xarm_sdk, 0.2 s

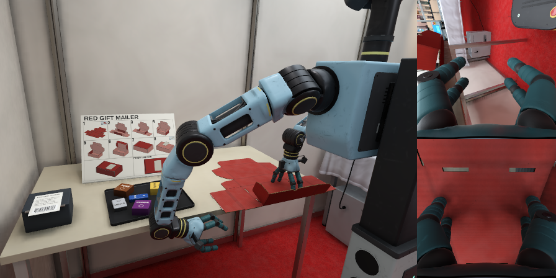R 336 -47 794, 0 0 -100, -100 1 0, 112, tips 18 -67 130, 19 66 131, -19 66 132, -19 -67 131. L 254 324 712, 0 -91 -42, 0 42 -91, 60, tips 18 38 131, 19 -38 132, -19 -38 131, -19 38 131. Base. Camera -376 666 1273, 87 -40 -28, -41 -91 4
right.set_servo_cartesian([336.2, -46.7, 794.1, 179.7, 0.2, -90.4])
right.set_gripper_position(850)
right.move_thumb(18.3, -66.7, 130.4)
right.move_index(18.6, 66.0, 131.2)
right.move_middle(-18.6, 65.9, 131.5)
right.move_ring(-18.6, -67.2, 130.5)
left.set_servo_cartesian([254.0, 323.8, 711.6, -114.9, 0.0, 179.9])
left.set_gripper_position(460)
left.move_thumb(18.3, 38.4, 131.2)
left.move_index(18.6, -38.2, 131.5)
left.move_middle(-18.6, -37.7, 131.1)
left.move_ring(-18.6, 38.1, 131.1)
base.move(0.0, 0.0, 0.0)

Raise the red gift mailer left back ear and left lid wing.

right.set_servo_cartesian([334.6, -47.8, 785.2, 179.9, 0.1, -90.3])
right.move_thumb(17.7, -64.1, 131.7)
right.move_index(18.6, 66.5, 131.1)
right.move_middle(-18.6, 67.4, 131.2)
right.move_ring(-18.6, -63.4, 132.4)
left.set_servo_cartesian([254.0, 322.8, 711.9, -114.9, 0.0, 179.8])
left.set_gripper_position(459)
left.move_thumb(18.3, 38.3, 131.2)
left.move_index(18.6, -38.7, 131.5)
left.move_middle(-18.6, -37.8, 131.1)
base.move(0.0, 0.1, 0.0)
